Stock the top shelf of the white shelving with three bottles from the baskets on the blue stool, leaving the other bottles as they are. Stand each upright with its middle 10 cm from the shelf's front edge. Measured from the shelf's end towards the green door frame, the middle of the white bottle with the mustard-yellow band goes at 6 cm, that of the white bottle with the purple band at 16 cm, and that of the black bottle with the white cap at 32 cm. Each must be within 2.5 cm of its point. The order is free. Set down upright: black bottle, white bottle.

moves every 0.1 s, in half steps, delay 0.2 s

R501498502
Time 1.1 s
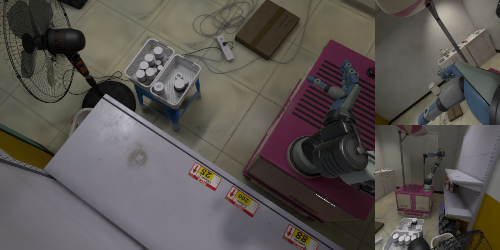C572 R587667335460518590591504540081t513490603i518589604m503590605r489590602l476588586e669708252

hold
Ri501500500r500491501l500498501
Rm501500500r500464495l502480506
Ri502500500m502500500r502447473l505455497
Rr502458456l506449473
Rr502481463l503469461
Rl502491469
Rl500500489
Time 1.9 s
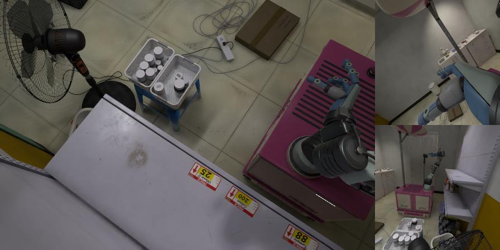C572 R587667335460518590591504540081t513490603i520589604m505590605r491536576l481541582e669708252

Rt500501500i500499500m500499500r500501496l501501496
R493506514497496499500t500509501i500492501m500491500r500501497
R481518531494488496500m500490500
R467530550489480494500t500507501i500493501m500495500l500500499
R455536562486474493500i500499500
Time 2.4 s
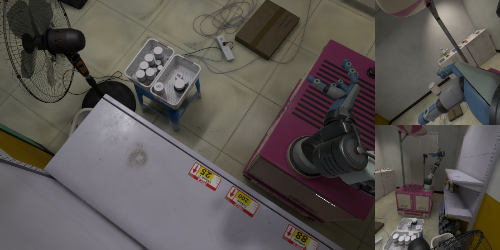C572 R586668336459519589591504541081t513492604i520586605m505587605r491534556l482533551e669708253

R446544570485472491500t500511501i500495501m500496500r500500499l500500499
R443548574486470489500t500501500i500501500m500499500r500501500
R441552573485468487500t500511500i500495500m500494500r500500499
R438552572488468488500t500496499i500501499m501500500r500500501l500500501
R438554572488468488500m500501500
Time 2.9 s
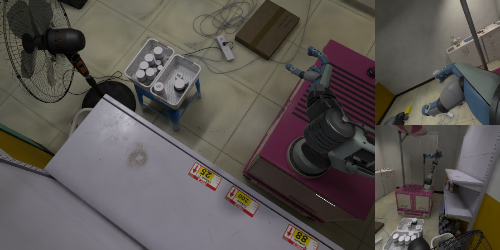C572 R573679352442532575580503560062t513504605i520578606m505579605r492534555l482533550e672700266

R437556570487470486500m500502500
R435558571490470487500
R434558569492470486500
R433560570492468486500
R434560567493468485500
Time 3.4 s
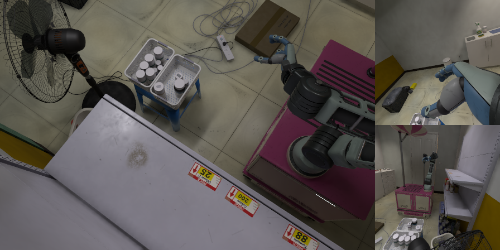C572 R555694370429548552560502580066t513501604i520579605m505579605r492534556l482533550e668691284

R435562566494470487500
R435566566494470487500
R436568564496468486500
R438568563497468488500
R439570560497468488500
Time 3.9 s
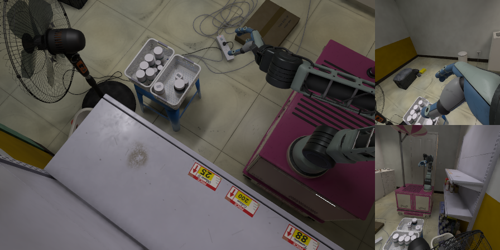C572 R537712387425560527535502594066t513500604i520579605m505579605r492534556l482533550e657683301

R441576559499468487500
R446578555500470489500
R449584552500472489500
R454584545500476491500
R461584540501480493500
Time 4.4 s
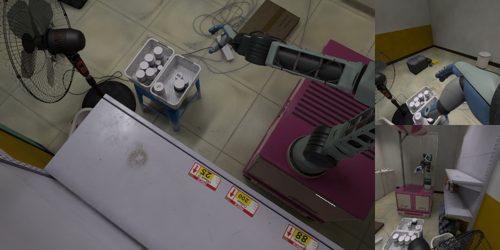C572 R520733403428570503506501600066t513500604i520579605m505579605r492534556l482533550e638679318

R462590537501482493500
R463594534502482495500
R462598532502486495500
R466600533502490495500
R462602523501492497500
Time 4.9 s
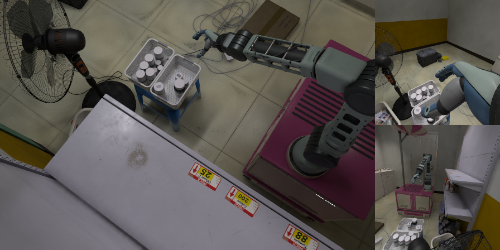C572 R508757413434575490486500599066t513500604i520579605m505579605r492534556l482533550e617680331

R466602522500496500500
R466604517
R465602516
R465604514
R464602512500502500500
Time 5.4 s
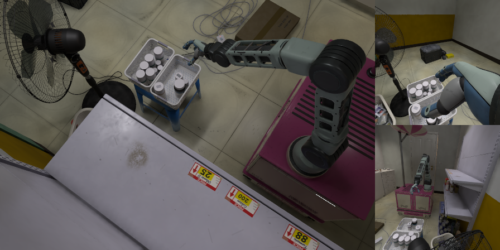C572 R498786420437577488481500598066t513500604i520579605m505579605r492534556l482533550e600687350

R464600512500504500500
R460604509500506500500
R462600508500506500500
R461600506500506500500
R459602507501506502500
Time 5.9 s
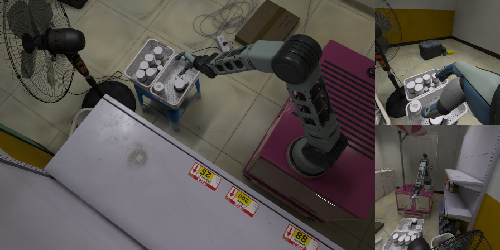C572 R487815424437577489483500599066t513500604i520579605m505579605r492534556l482533550e578701363

R456600504501506502500
R458598504
R459594501
R461584500
R463570497500498500500
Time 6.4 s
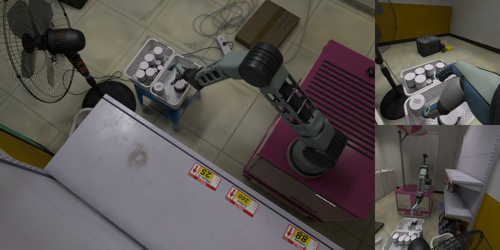C572 R475843426436577492488500599066t513500604i520579605m505579605r492534556l482533550e557721370

R471558498500496500500
R479542498500494500500
R486526498500494500500
R493510499
hold
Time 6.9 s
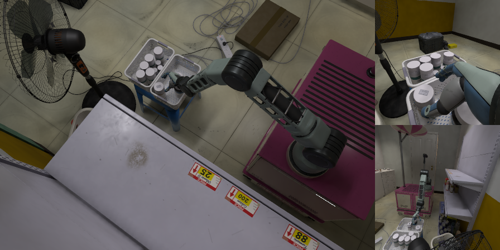C572 R466861425437577490485500599066t513500604i520579605m505579605r492534556l482533550e546737374

hold
hold
hold
R503496501
R504494500
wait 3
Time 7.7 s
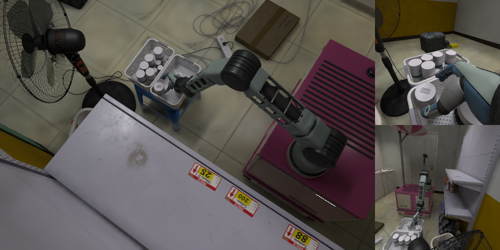C572 R465863425437577489484500599066t513500604i520579605m505579605r492534556l482533550e546739375

R492506506
R483516510501502502500
R479524507
R478526505
R481526502
R486524498t500504500i500495500m500496500
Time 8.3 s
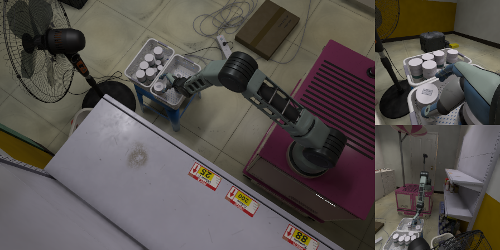C572 R462866426436577490484500599066t513500604i520579605m505579605r492534556l482533550e544743376

R488518497t500506501i500497501m500498500r500500499l500500499
R492514497t500514501i500493501m500494500r500500498l500500498
R497506499t500503500i500498500m500499500r500500499l500499500
Rt500509500i500495500m500495500r500500499l501500499
Rt501516498i499491500m500492499r500500498l501500498
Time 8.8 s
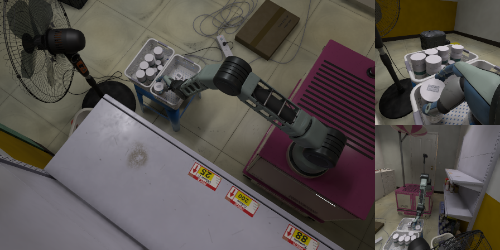C572 R458872426436577490484500599056t513507605i520575606m505576605r492534555l482533550e540750375

Rt501521496i499489499m500490498
Rr500500498l500500498
Rt502523495i499485498m500487498r500500498l500500498
Rr500500498
Rr500500498l501501498
hold
R500494500t502524495r500500498l500500498
R500476500
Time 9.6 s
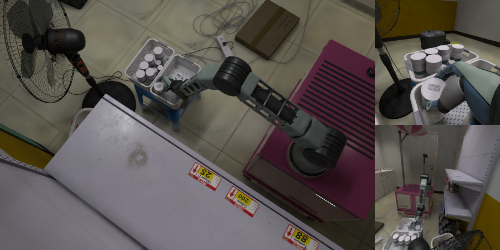C572 R458873426436577490484500599048t513511605i520571605m505571605r492534550l482534545e540750376

R502452499500498500500
R504424500500496500500r500501499l500501499
R506408499500494500500
R506394493500492500500
R506390489500490500500
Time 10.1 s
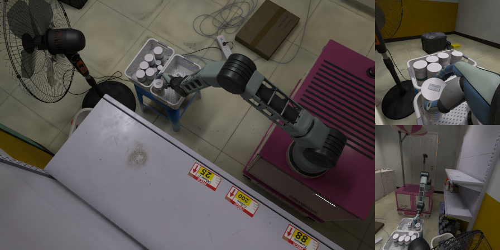C572 R458861426437577489483500598048t513511605i520571605m505571605r492534548l482534543e543743374

R506386484500488500500r500501499l500501499
R506388480500486500500
R504386474500486500500
R503392472500486500500
R501390469500486500500
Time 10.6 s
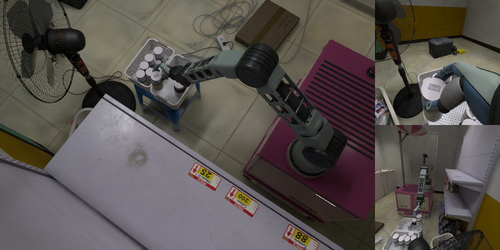C572 R459832422438577482472500596048t513511605i520571605m505571605r492535547l482535542e557722371

R500390467498488501500
R500392467498488501500
R501392464500488500500
R501390462500490500500
R498390461500490500500
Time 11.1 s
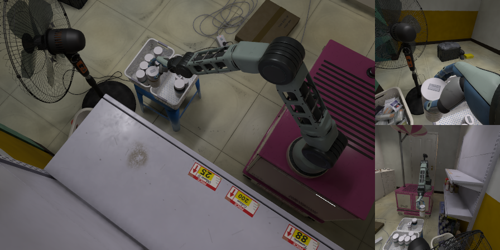C572 R459803413441577475461500592048t513511605i520571605m505571605r492535547l482535542e572706365

R498392461500492500500
R497392460500492500500
R499396459500492500500
R496392458501494502500
R495392454498494501500
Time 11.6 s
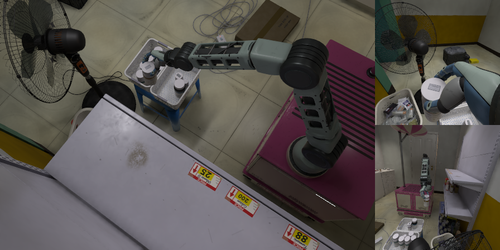C572 R459772401443577470453500588048t513511605i520571605m505571605r492535547l482535542e586694354

R496396456498494501500
R497398455500494500500e526482471
R495396450e522484470
R494396452500498500500
R493398450500496500500
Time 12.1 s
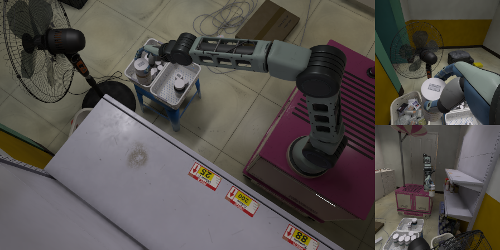C572 R457747389445577467449500586048t513511605i520571605m505571605r492535547l482535542e592689346

R494398448
R493400446
R490400443
R488402440
R486408439
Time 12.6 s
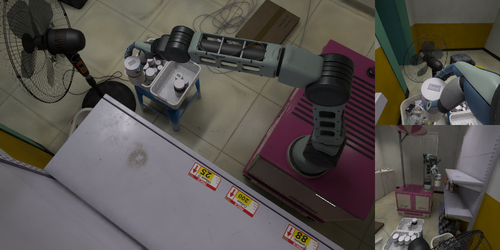C572 R455720375446577466448500585048t513511605i520571605m505571605r492535547l482535542e595686339

R484410435
R479416428501500502500
R472424423501502502500
R466434414e451518485
R463444412
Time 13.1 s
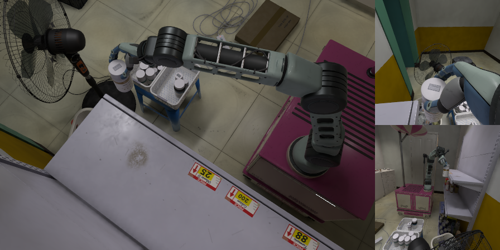C572 R449697357445577467448500585048t513511605i520571605m505571605r492535547l482535542e591687333

R459458409
R456476406500502500500
R455502410
R462528425
R477546453
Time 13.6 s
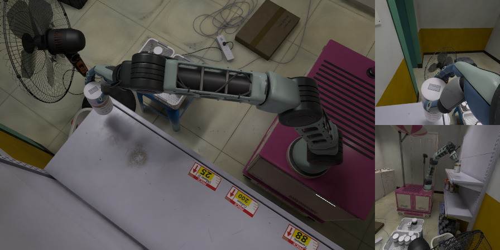C572 R437687333445577467449500586048t513511605i520571605m505571605r492535547l482535542e576694326

R489554476
R499544492
R502534499
R503518501
R504502500
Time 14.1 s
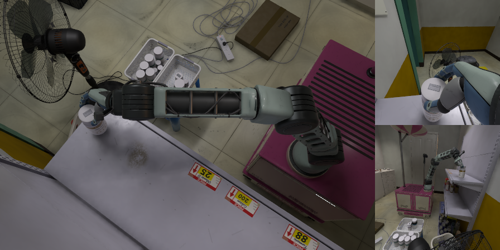C572 R432700323445577467449500586048t513511605i520571605m505571605r492535547l482535542e573695321

hold
hold
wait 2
R505496502
hold
hold
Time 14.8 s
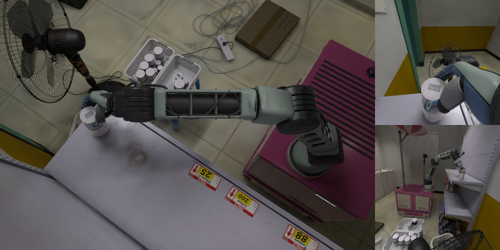C572 R432701323445577467449500586048t513511605i520571605m505571605r492535547l482535542e573695321

hold
R503498501
R503502501
R504506500
R504508500
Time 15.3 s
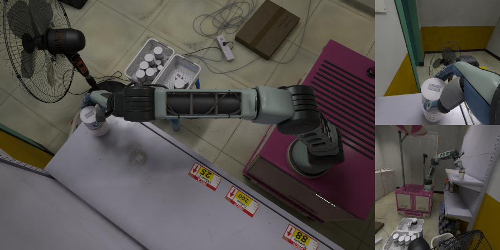C572 R432702323445577467449500586048t513511605i520571605m505571605r492535547l482535542e574695321

R503506501
R503508501
R503496501
hold
hold
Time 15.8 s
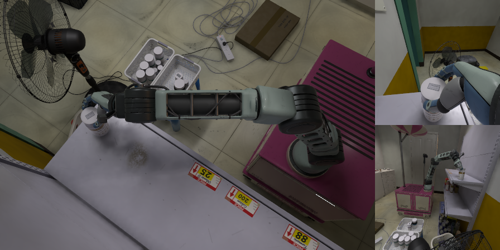C572 R432703323444577467449500586048t514511605i520571605m506571605r492535547l482535542e575694321

hold
R504496500
hold
Rt500515498i499492500m500493499
R503498501t500503500i500499500m500499500
Rt500499500i500501500m500501500
Rt500498500i500502500m500502500
Rt500497500i500503500m500503500
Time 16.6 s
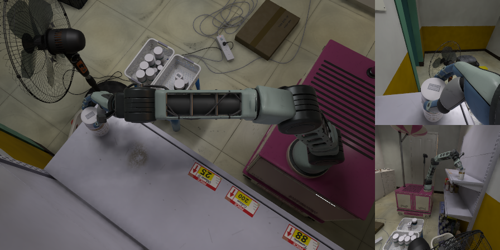C572 R432703323445577467449500586049t513510605i520572605m506571605r492535547l482535542e574694321

Rt500492500i500506500m500506500r500500501l500499501
Rt500490500i500508500m500508500l501498502
Rt499493500i500504500m500505500r500499505l500499503
Rr500499504l501498504
R508488503l500499505
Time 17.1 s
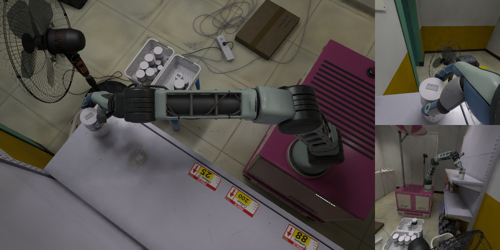C572 R432703323445577467449500586064t514501605i520579605m506578605r492535548l482534543e574694321

R517472510499500503500r500500502
R531458521
R549454537499500503500r500500502l500500501
R566468554497498503500
R573498570498498505500r499500502
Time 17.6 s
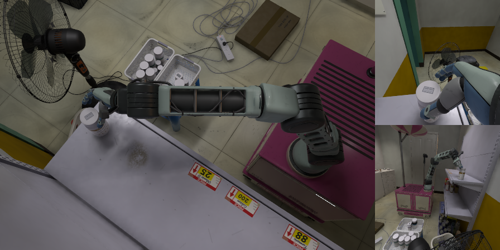C572 R435699326444576467449500586069t513498605i520580605m506580605r492534553l482533549e577693322

R571530575498498505500
R568552574r500500501
R563564572497500503500t500498500i500502500m500502500
R558570570
R555576569
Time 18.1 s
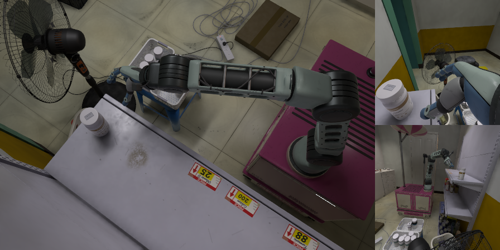C572 R452702343442573465448500586069t513498605i520580605m506580605r491534555l482533550e598684326

R553578564498502501500
R549580561497504503500
R547582560499504503500
R548586562499506503500
R544586559498508501500
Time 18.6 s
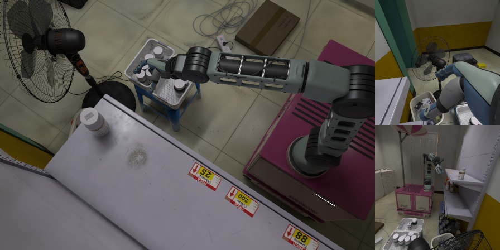C572 R467725362439571465450500586073t513496605i520582605m506582605r492534555l482533550e611681328

R542586555498508501500
R542588555499510503500
R543590557501512502500
R540590554500514500500
R539592553498516501500
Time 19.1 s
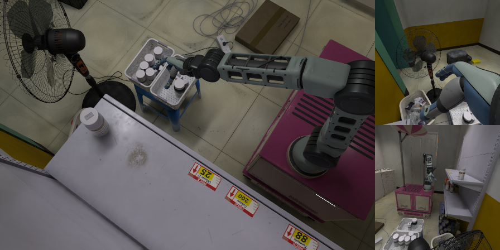C572 R477747377435569468456500590073t513496605i520582605m506582605r492534555l482533550e612681331

R537592549499516503500
R537594549501516502500
R535592548500516500500
R535596548500518500500e458518534
R535596548501520502500
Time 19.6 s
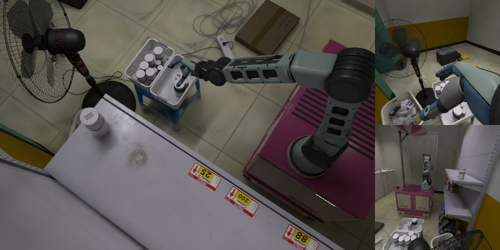C572 R487772391431568478469500595073t513496605i520582605m506582605r492534555l482533550e608683341

R532594543501520502500
R531598545500522500500
R529598544500522500500
R526598543500522500500
R524600544500524500500
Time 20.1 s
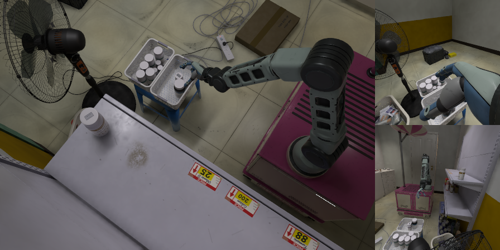C572 R495799404427568491487500599073t513496605i520582605m506582605r492534555l482533550e595690353

R519600542500524500500e435558560
R514602540500522500500
R509604540500522500500
R499602538500522500500
R491596533500520500500
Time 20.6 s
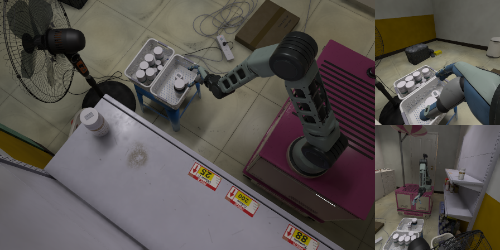C572 R501827416427568506508500600073t513496605i520582605m506582605r492534555l482533550e578704368

R484588527500518500500
R478574519500514500500e446572526
R473560514500510500500
R476542511501506502500
R483528506501504502500
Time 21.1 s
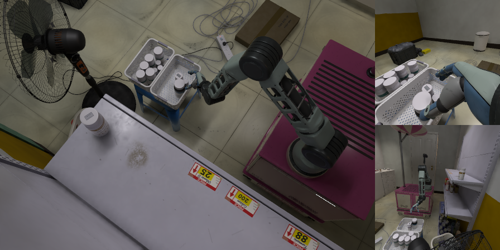C572 R497853425429568518525500597073t513496605i520582605m506582605r492534555l482533550e559725378

hold
R498500501
hold
hold
R502498499
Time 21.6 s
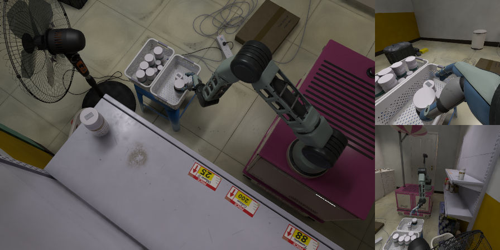C572 R493859427429568521528500596073t513496605i520582605m506582605r492534555l482533550e554732380

hold
R501500497
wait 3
R494508501499506498500
R484518503499514498500
R479526503500514500500
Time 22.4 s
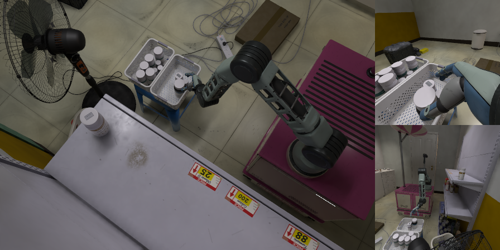C572 R493860426429568521528500596073t513496605i520582605m506582605r492534555l482533550e554732380

R478528505502508499500
R482526508502504499500
R485522505500502500500t500503500i500496500m500496500
R488516503t500504500i500495500m500495500
R491512504t500504500i500495500m500495500
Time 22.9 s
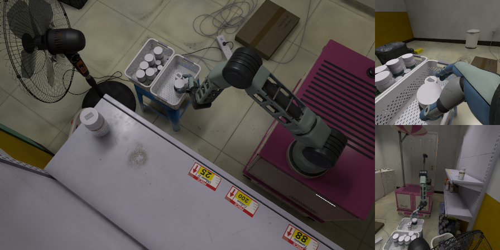C572 R488867428432569527536499593073t513496605i520582605m506582605r492534555l482533550e547740378

R497506503t500504500i500497500m500496500
Rt500502500i499500500m499500500
R502498499t500506500i499496500m500497500
Rt500502500i500496500m500497500
Rt500503500i500495500m500495500
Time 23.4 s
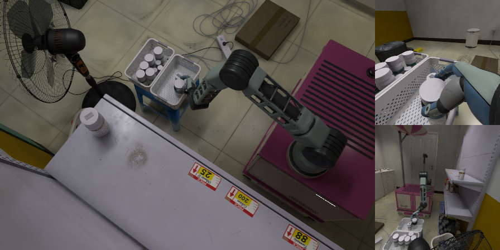C572 R486870428432568527537499593061t513502605i520576605m505576605r492534555l482533550e545743378

Rt500503500i500495500m500495500
Ri501500500m500495500
Rt500499500i500499500m500499500
Rt500509500i500495500m500496499r500500499
Rt501519498i499490499m500492498r500500497l501500498
Rt501525497i499488499m500489498
